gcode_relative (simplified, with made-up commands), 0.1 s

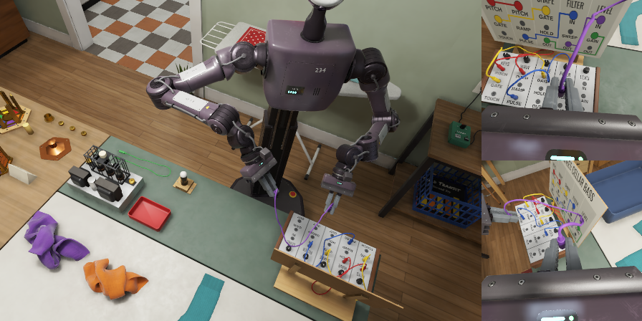R 469 -110 372, 51 55 -66, 73 -69 -1, 10. L 463 112 249, 67 -23 -71, -33 -94 -1, 10. Base. Camera 1021 -272 1277, -59 5 -80, 0 100 7

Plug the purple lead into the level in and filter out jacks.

T1 G91 G1 X1.8 Y13.5 Z-23.2 A0.0 B-0.2 C-2.8 S0.0
T2 G91 G1 X-2.0 Y18.8 Z-10.8 A-0.4 B-0.3 C2.1 S0.0
